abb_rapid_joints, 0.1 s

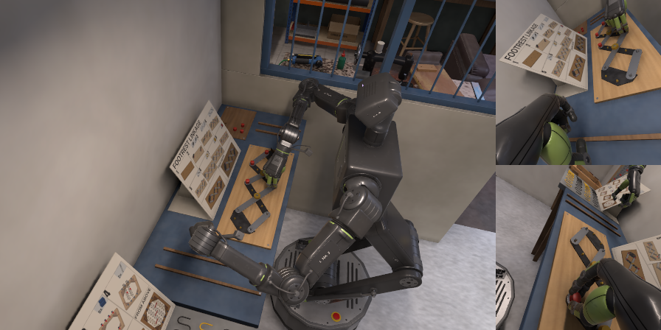R joints 75 52 -96 134 57 -48 22, 320 -64 834, 0 1 -100, 38 93 1, 7, tips 14 34 124, 24 54 125, 6 58 124, -10 43 56, -22 42 51. L joints 43 46 -12 85 -97 100 129, 489 339 920, 0 0 -100, -38 93 0, 18, tips 17 -24 106, 17 -70 108, 6 -43 74, -10 -40 66, -21 -39 60. Torso joints 367. Base. Camera 270 936 1950, 12 -69 -71, -98 -21 4
T_ROB_R: MoveAbsJ [74.7,51.7,-96.1,134.1,57.4,-47.9,21.7], vmax, fine, tool0;
T_ROB_R: g_MoveTo 7.3;
T_ROB_R: Set_thumb [13.9,33.6,124.1];
T_ROB_R: Set_index [23.9,53.9,125.1];
T_ROB_R: Set_middle [5.9,57.8,124.3];
T_ROB_R: Set_ring [-10.1,43.2,55.7];
T_ROB_R: Set_little [-21.8,41.8,50.8];
T_ROB_L: MoveAbsJ [43.2,46.5,-11.6,84.5,-97.0,100.5,128.9], vmax, fine, tool0;
T_ROB_L: g_MoveTo 17.7;
T_ROB_L: Set_thumb [16.6,-24.1,106.3];
T_ROB_L: Set_index [16.8,-70.5,107.6];
T_ROB_L: Set_middle [6.4,-43.1,73.9];
T_ROB_L: Set_ring [-9.9,-40.0,65.9];
T_ROB_L: Set_little [-21.2,-38.8,59.8];
Set_torso [366.6];
Set_base [0.0,0.0,0.0];

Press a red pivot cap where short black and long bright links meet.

T_ROB_R: MoveAbsJ [74.7,51.7,-96.0,134.1,57.7,-48.1,21.6], vmax, fine, tool0;
T_ROB_R: g_MoveTo 0.0;
T_ROB_R: Set_thumb [18.0,56.7,115.2];
T_ROB_R: Set_index [20.9,43.9,121.5];
T_ROB_R: Set_middle [5.9,48.8,120.2];
T_ROB_R: Set_ring [-10.3,43.5,55.5];
T_ROB_R: Set_little [-21.4,41.8,50.7];
T_ROB_L: g_MoveTo 17.8;
T_ROB_L: Set_thumb [16.4,-23.3,106.0];
T_ROB_L: Set_index [16.7,-71.0,107.7];
T_ROB_L: Set_middle [6.4,-43.1,74.0];
T_ROB_L: Set_ring [-10.0,-40.4,65.4];
T_ROB_L: Set_little [-20.9,-38.7,59.8];
Set_base [0.2,0.1,0.0];
